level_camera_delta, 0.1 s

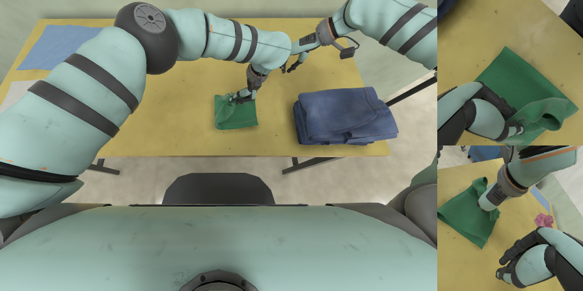R 235 394 410, 1 100 0, -98 1 18, 4, tips 13 31 105, 18 47 106, 3 48 105. L 51 454 324, -80 60 -5, -60 -80 -3, 0, tips 12 -30 105, 18 -42 105, 5 -44 105. Base. Head 0 63. Camera 1324, 0 95 32, 100 0 0

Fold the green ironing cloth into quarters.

R500500500500500500499t499500500i500500500m500499500 L513510501500500503500t505463479i497524486m499512494 B500500500 E500499
